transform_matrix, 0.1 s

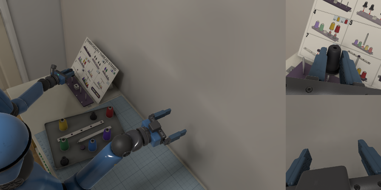R 614 -308 519, 98 -17 9, -17 -99 0, 94. L 578 523 120, 93 32 -19, 33 -94 0, 27. Base. Camera 111 -554 1198, 52 45 -73, 77 -62 17
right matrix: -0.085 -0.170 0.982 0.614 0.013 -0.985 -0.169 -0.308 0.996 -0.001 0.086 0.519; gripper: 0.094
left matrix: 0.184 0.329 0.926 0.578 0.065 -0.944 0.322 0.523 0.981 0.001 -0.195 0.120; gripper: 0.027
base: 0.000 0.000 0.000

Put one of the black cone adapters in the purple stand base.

right matrix: -0.086 -0.170 0.982 0.614 0.013 -0.985 -0.170 -0.309 0.996 -0.001 0.087 0.519
left matrix: 0.159 0.336 0.928 0.579 0.055 -0.942 0.331 0.524 0.986 -0.001 -0.168 0.116; gripper: 0.017
